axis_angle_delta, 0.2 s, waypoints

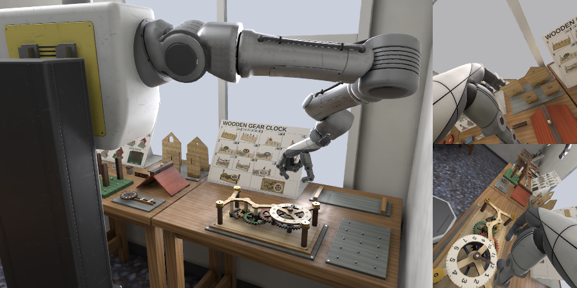R 447 -428 184, 0 0 -100, 25 97 0, 24, tips 15 23 122, 17 79 123, 7 47 80, -11 44 71. L 649 201 370, 0 0 -100, -100 0 0, 104, tips 9 10 133, 25 -112 135, 6 -113 135, -11 -113 131. Base. Camera -565 -525 607, 90 32 -29, 33 -94 -2

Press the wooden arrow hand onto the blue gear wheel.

done
